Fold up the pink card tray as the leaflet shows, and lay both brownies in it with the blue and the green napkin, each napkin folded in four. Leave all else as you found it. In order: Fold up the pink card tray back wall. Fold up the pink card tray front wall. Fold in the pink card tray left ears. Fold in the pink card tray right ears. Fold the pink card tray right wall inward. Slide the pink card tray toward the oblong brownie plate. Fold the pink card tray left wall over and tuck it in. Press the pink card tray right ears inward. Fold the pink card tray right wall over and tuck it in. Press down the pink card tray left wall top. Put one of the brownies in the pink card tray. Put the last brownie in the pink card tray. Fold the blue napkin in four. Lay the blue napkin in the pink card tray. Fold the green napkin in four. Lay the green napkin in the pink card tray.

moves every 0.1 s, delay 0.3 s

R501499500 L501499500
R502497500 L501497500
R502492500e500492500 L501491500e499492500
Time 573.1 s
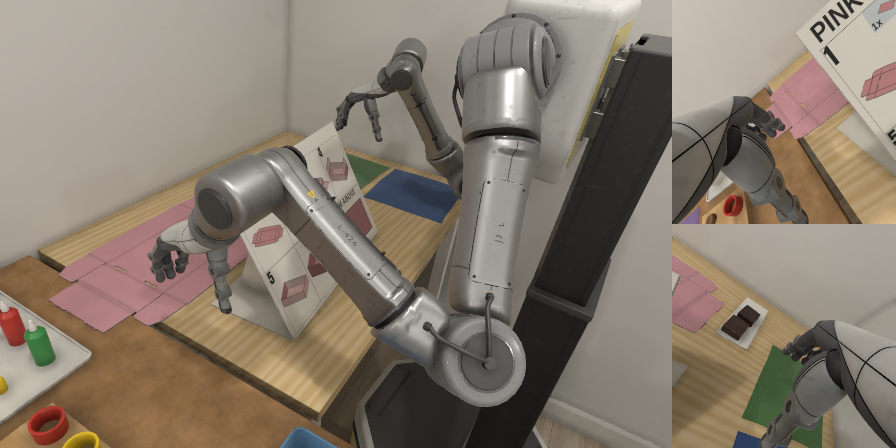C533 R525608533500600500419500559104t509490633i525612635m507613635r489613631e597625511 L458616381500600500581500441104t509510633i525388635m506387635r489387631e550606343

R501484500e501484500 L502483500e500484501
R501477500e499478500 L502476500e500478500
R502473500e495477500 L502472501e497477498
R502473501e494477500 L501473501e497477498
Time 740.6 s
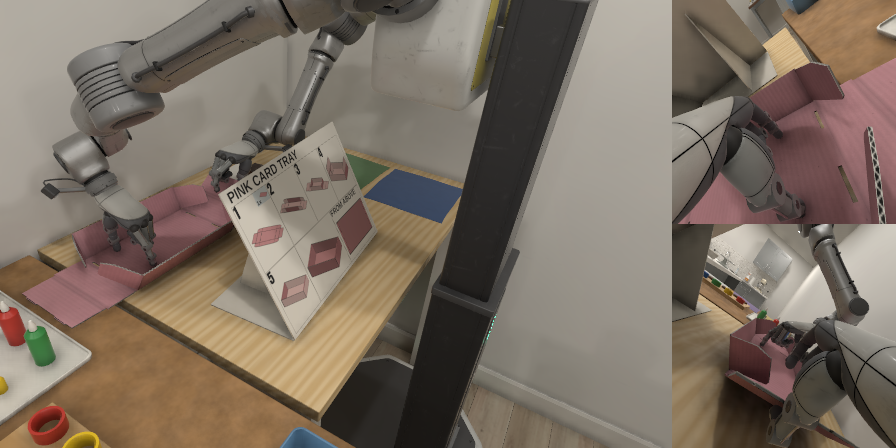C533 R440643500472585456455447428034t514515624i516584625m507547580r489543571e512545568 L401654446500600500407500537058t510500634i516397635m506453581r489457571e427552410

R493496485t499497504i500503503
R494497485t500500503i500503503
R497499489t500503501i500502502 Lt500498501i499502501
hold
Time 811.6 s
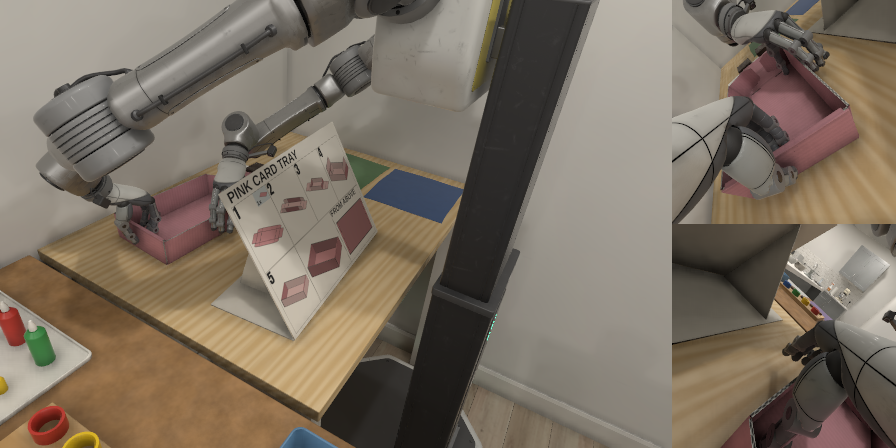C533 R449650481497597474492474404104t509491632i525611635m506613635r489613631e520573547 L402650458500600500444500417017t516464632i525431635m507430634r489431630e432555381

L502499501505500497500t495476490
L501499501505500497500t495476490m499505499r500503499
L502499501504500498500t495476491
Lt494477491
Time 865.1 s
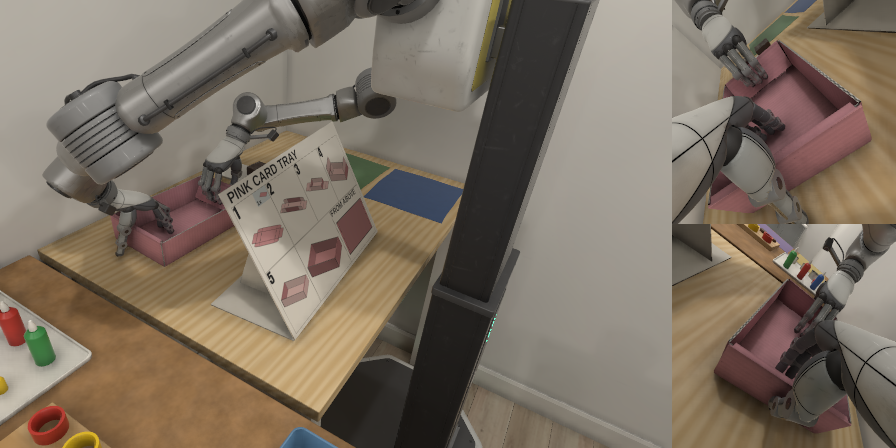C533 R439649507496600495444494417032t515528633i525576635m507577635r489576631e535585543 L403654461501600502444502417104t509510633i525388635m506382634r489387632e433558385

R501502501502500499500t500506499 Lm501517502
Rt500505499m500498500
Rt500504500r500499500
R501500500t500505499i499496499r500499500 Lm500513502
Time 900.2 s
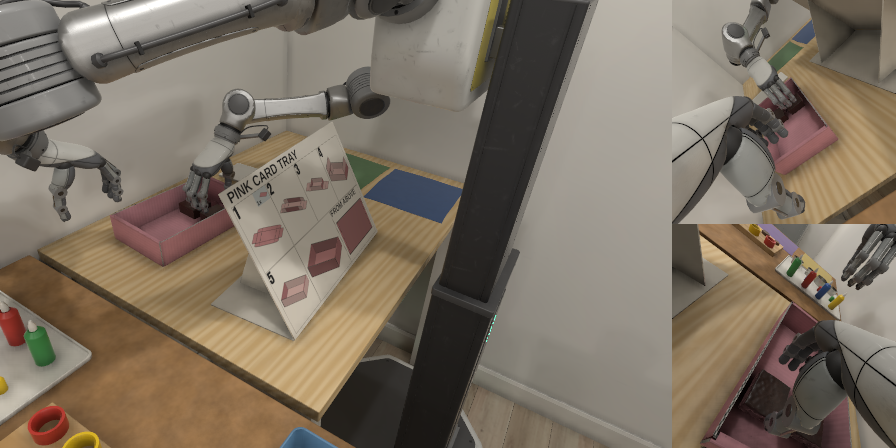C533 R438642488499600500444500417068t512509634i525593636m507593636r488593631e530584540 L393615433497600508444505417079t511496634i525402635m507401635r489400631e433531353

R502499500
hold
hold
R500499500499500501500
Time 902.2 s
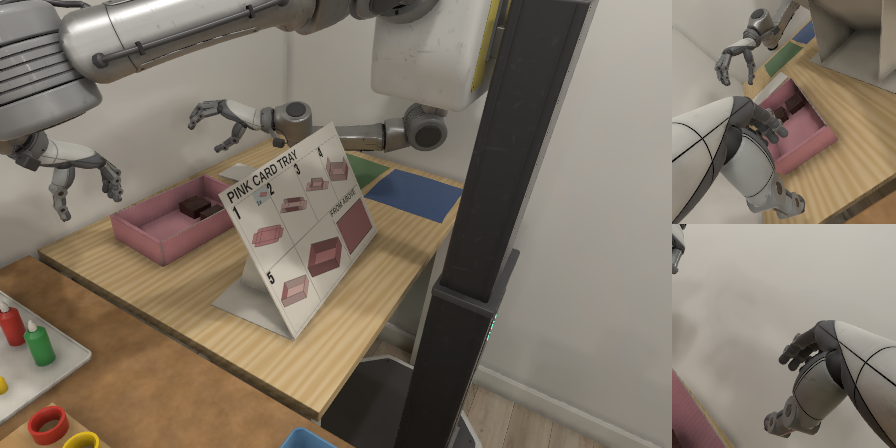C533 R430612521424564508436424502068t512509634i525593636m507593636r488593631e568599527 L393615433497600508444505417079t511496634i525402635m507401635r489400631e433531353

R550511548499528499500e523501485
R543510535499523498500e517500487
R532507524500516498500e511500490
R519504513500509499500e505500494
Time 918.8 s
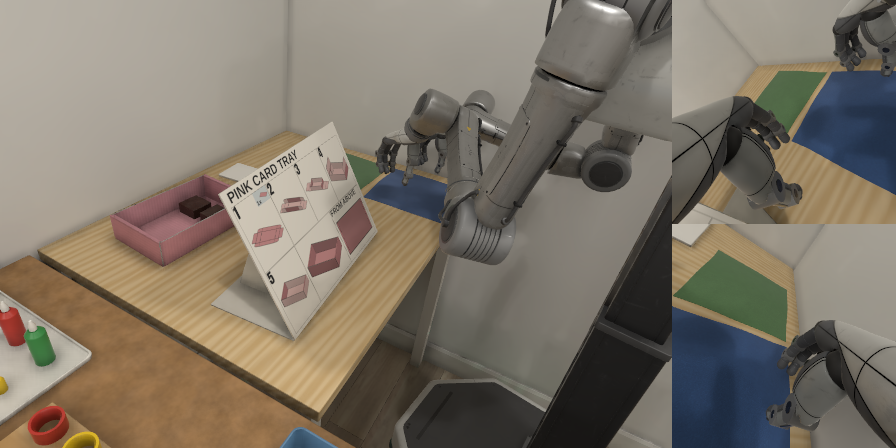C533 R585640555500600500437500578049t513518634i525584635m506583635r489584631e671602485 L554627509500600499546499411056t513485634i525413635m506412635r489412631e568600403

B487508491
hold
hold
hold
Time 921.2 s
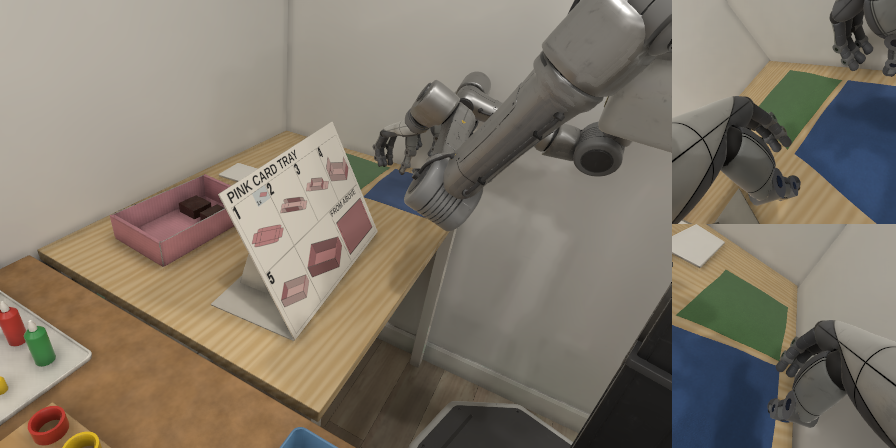C533 R576629563500600500428500569038t514525634i525578635m506581635r489581631e665594497 L550625522500600499559499420041t514476634i525420635m506418635r489419632e553587415

Lt499506502i500498501m500501501
L500498498
Lt499503500
L500499498500500500500
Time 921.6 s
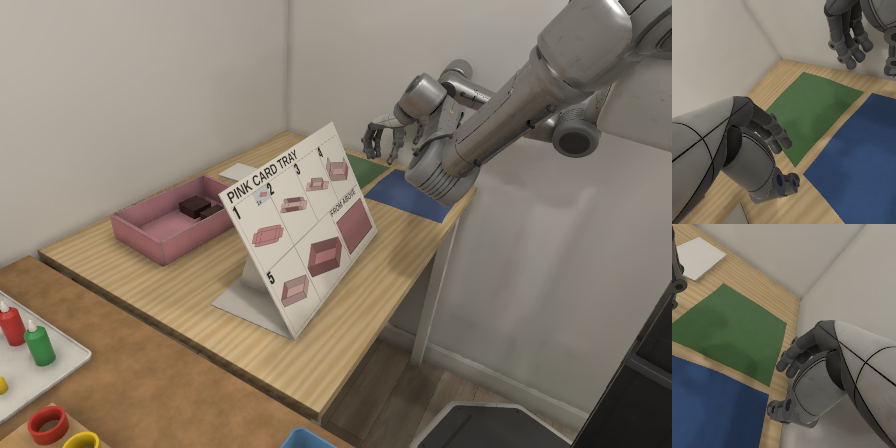C533 R566625572500600500423500564040t514523634i525579635m506579635r489580631e657588507 L544625533500600500566500425035t515473633i525423635m506421635r489421631e554582425

hold
R499500499
R499500499
hold
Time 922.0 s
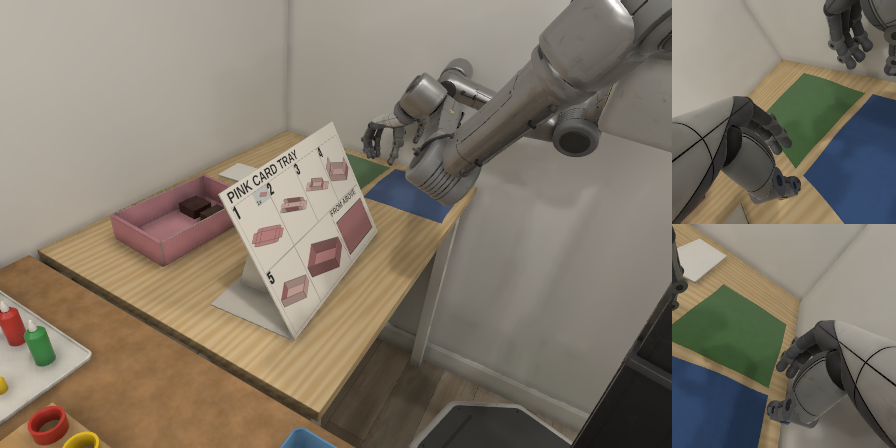C533 R566624572500600500423500563040t514523634i525579635m506579635r489580631e657588507 L544625533500600500566500425039t514477634i525422636m506421636r489421631e554582425

hold
hold
R500501498 L500501499
R500506498e498506501 L500506499e498505502
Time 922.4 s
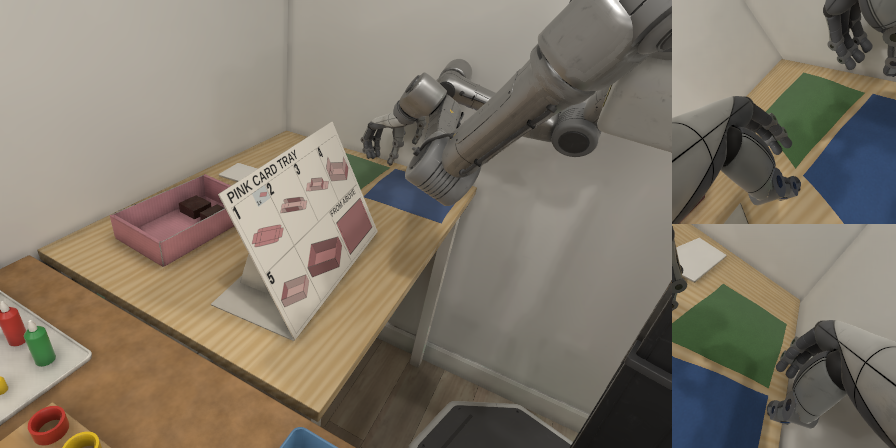C533 R566625572500600500423500563040t514523634i525579635m506579635r489580631e656588507 L544625533500600500566500425039t514477634i525422636m506422636r489421631e554582425

R500514499e498515502 L500514499e498514502
R500521499e498521502 L500521498e499521502
R500525499e498522500 L500526499e501522501
R500524499e498521500 L500525499e501521501
R500523498e498521500 L500522498e500521501
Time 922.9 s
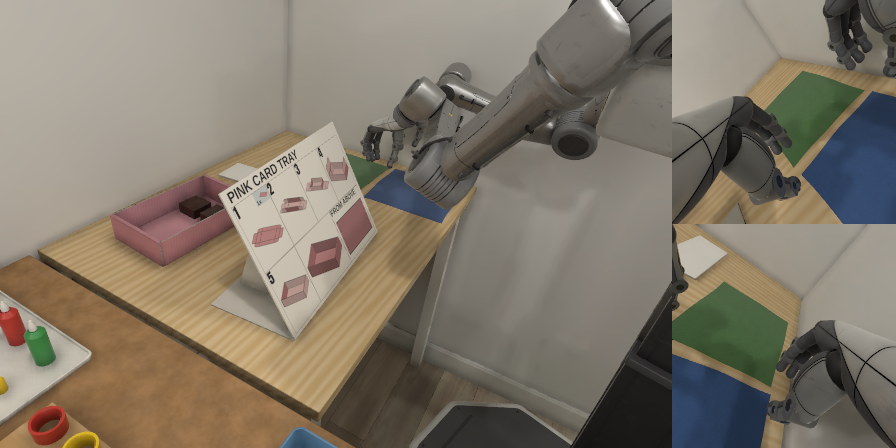C533 R566628572500600500423500563040t514523634i525579635m506579635r489580631e657591507 L544628533500600500566500425039t514477634i525422636m506422636r489421631e554585425

R500519498e498520501 L500519498e499520502
R501519498e498520501 L500519498e499520502
R500519499e498520502 L500520499e500520502
R500520499e498520501 L500520499e500520502
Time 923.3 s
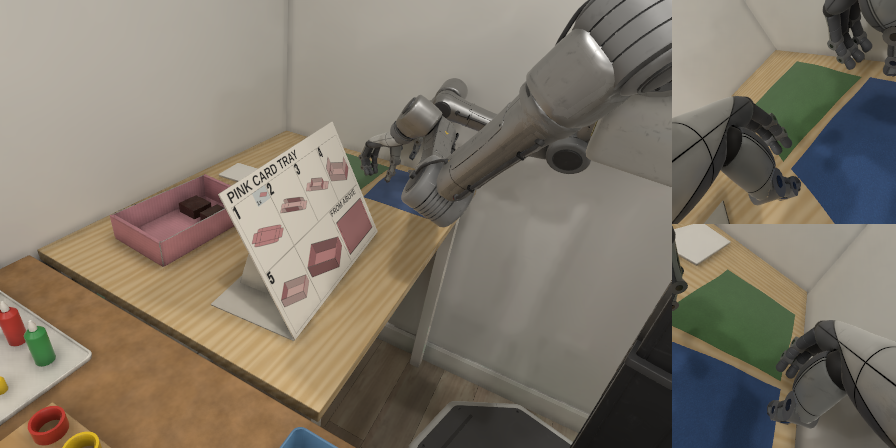C533 R566639572500600500423500563040t514523634i525579635m506579635r489580631e656600506 L544639533500600500566500425039t514477634i525422636m506422636r489421631e554594425

R500517499e498520502 L500517499e499520502
R500511498e498517502 L500510499e498516502
hold
hold
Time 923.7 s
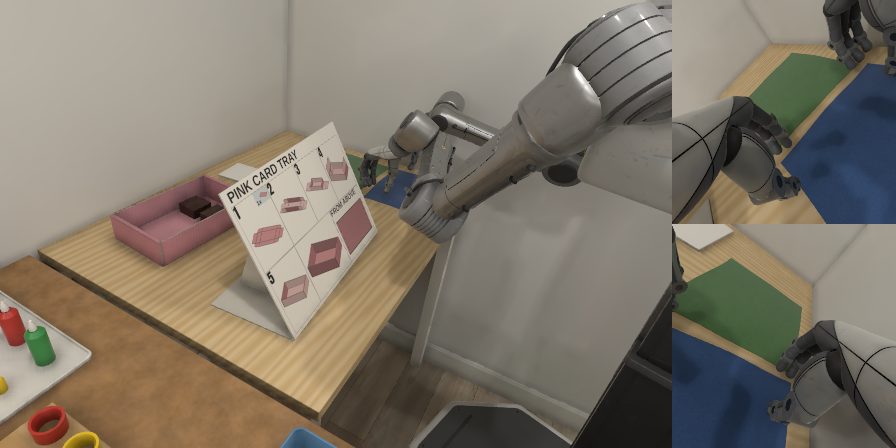C533 R566648572500600500423500563040t514523634i525579635m506579635r489580631e656609506 L544648533500600500566500425039t514477634i525422636m506422636r489421631e554603425

L501499498
hold
hold
R501501501 L501502501
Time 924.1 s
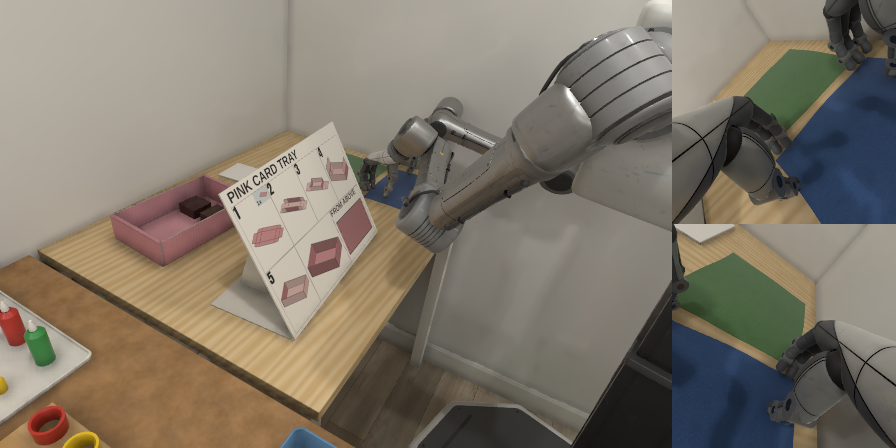C533 R566651572500600500423500563040t514523634i525579635m506579635r489580631e657614507 L544650533500600500566500425039t514477634i525422636m506422636r489421631e554608425

R503503503 L502505502
R504505503 L503506503500499500500
R504505503 L503505503
R502504501 L503504501e498497504
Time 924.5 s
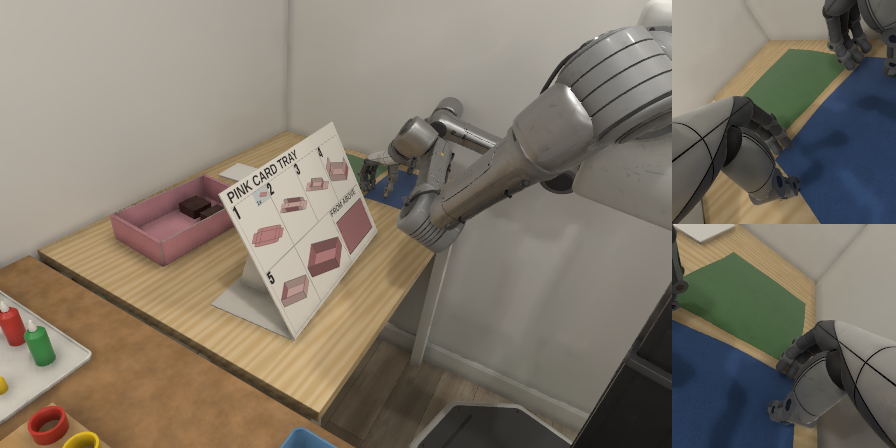C533 R566651572500600500423500563040t514523634i525579635m506579635r489580631e657614507 L544651533500600500566500425039t514477634i525422636m506422636r489421631e554608426

R500503499 L501503499e494496502
R499503498 L500503498e492496502
R500502498 L499502499e493496502
L500502499e495497502
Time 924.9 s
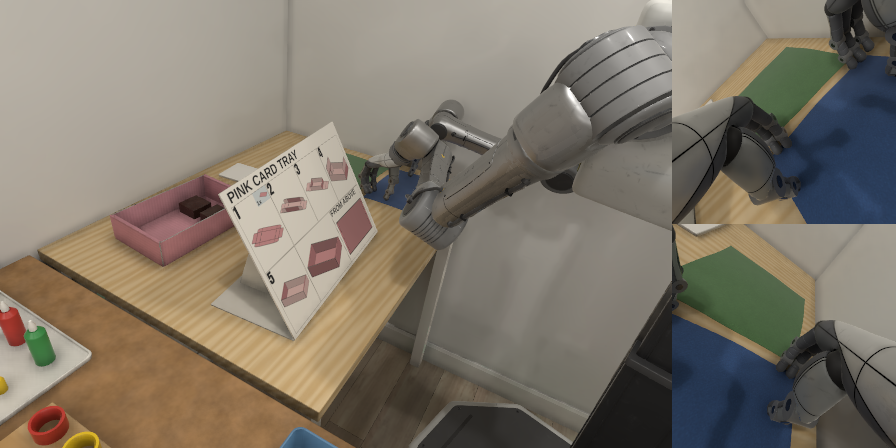C533 R567654574500600500423500563040t514523634i525579635m506579635r489580631e657614507 L545654535500600500567500426039t514477634i525422636m506422636r489421631e555607427

Le498498501
L500502498m500499500
R500501499 Li501499500
Rt500502500i500499500m500498500r500499500 Lt500499500i501501500m500501500r500502500
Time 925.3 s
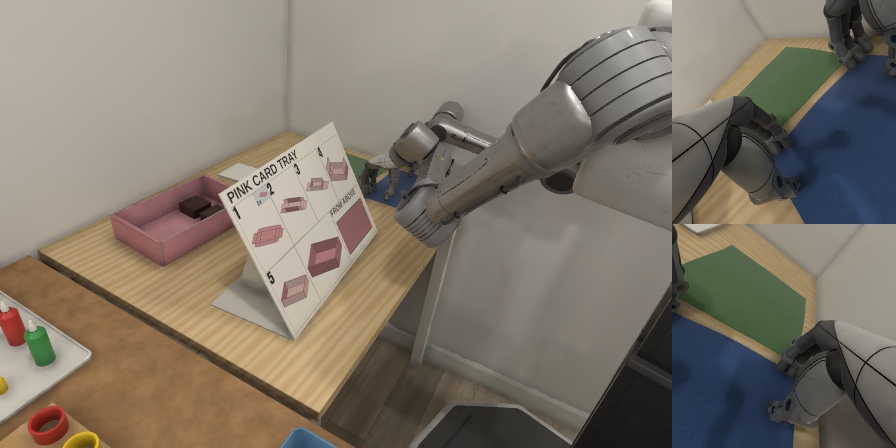C533 R567654574500600500423500563039t514523634i525578635m506579635r489580631e657614507 L545654535500600500567501426039t514477634i524422636m506422635r489421631e552606427

Rt500505499i500498500m500499500r500495500 Lt500496500i500503500r500505500
Rt501512498i500494499m500497499r500494500 Lt501490498i499506499m500503499r500506500
Rt501517496i499491498m500496499r500495500 Lt501484497i499510498m500505499r500505500
Rt501515496i499491498m500495499r500496500 Lt501485497i499510498m500506499r500504500
Rt500512497i499492499m500495499r500497500 Lt500488497i500508498m500505499
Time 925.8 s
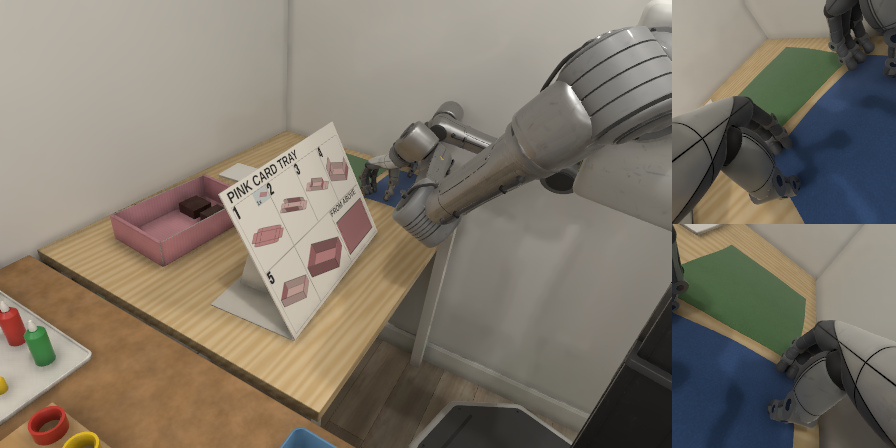C533 R567654574500600500423500563035t515526634i525577635m506577635r489577631e657614507 L545654535500600500567501426035t514475634i525423635m506423635r489424632e552606427

Rt498490503i501504502m500501501r500501500 Lt498509503i501496502m500499501r500499500
Rt497488504i501506502r500501500 Li501494502m500498501
Rt498490503i501504501m500501501r500499500 Lt498509503i501496502m500499502r499500500
Rm500501501r500497500 Lt500502501m500499501r500502500
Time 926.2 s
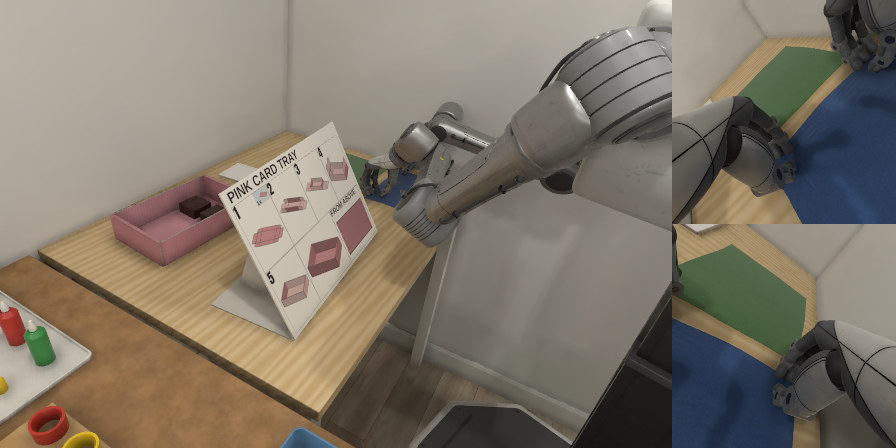C533 R567655574500600500423500563010t518543630i524567634m506571634r489572631e657614507 L545655535500600500567500426010t517458631i524434633m506429634r489429631e552606427

Rt500506499i500497500m500499500r500496500 Lt500496499i500502500m500501500r500505500
Rt501512497i499494499m500497499r500497500 Lt500493498i499503499m500502499r500505500
Rt502518494i499490497m500495498r500498500 Lt500493498i499503499
Rt502521492i499488496m500493498r500498500 Lt500490497i499506498m500503499
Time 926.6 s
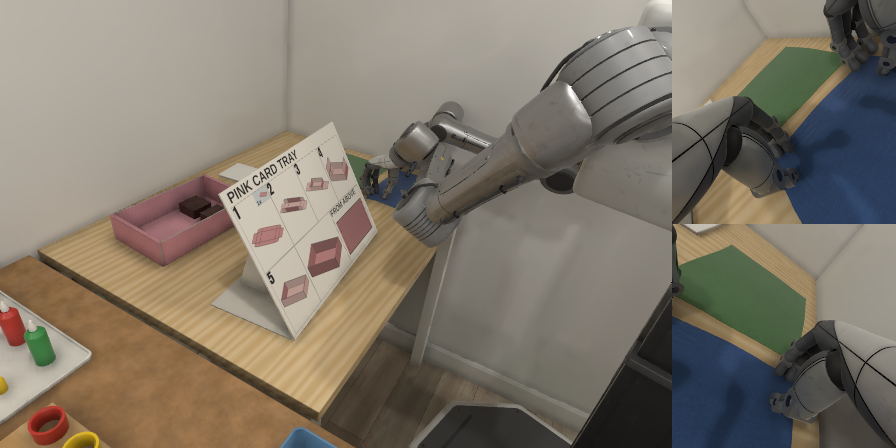C533 R567654574500600500423500563024t516532634i525571635m506573635r489571631e657614507 L545654535500600500567500426021t516467634i525431635m506428635r489429632e552606427

Rt500513495r500498500 Lt501487496i499507498m500504499
Rt497483506i501508503m500503502r500501500 Lt498509503i501496502m500499502r500497500
Rt497483506i501506503m500502503r500501500 Lt498511504i501496503m500501502r500499500
Rt498490504m500503502r500498500 Lt498508503i501495502m500498502r500502500
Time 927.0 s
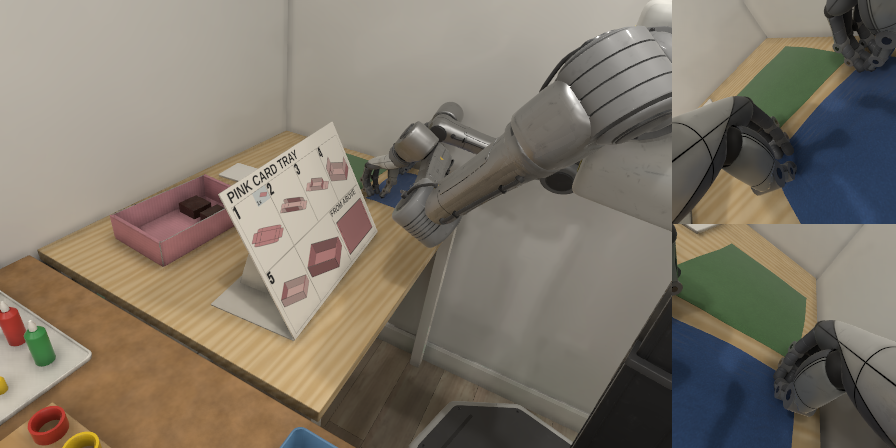C533 R567655574500600500423500563000t519551628i524561632m506567633r489567631e657614507 L545655535500600500567500426007t518457631i524436633m506431634r489434631e552606427

Rt500505499i500499500m500499500r500496500 Lt500495499i500501500m500501500r500505500
Rt501514496i499494498m500497499r500496500 Lt501486496i500505498m500503499
Rt502520493i499490497m500494498 Lt502482494i499508497m500505498
Rt502522490i498488495m500493497 Lt502479491i499511496m500506498r500501500
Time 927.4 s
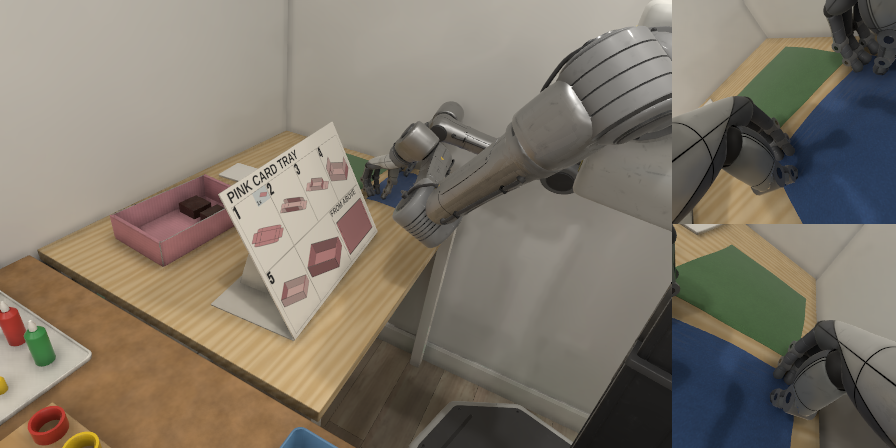C533 R567654574500600500423500563014t516537634i525566635m506568635r489566631e657614507 L545654535500600500567500426014t516463634i524435635m506431635r489434632e552606427

Rt501518491i499489496m500494498r500499500 Lt501481491i499511496m500506498r500501500
Rt498488505i501503502m500502503r500498500 Lt498512504i501495502m500497502r500502500
Rt498490505i501501502m500501503r500496500 Lt498510505i500499502m500498503r500505500
Rt498493504i500499501m500499502r500496500 Lt498507504i500500501m500501502r500505500
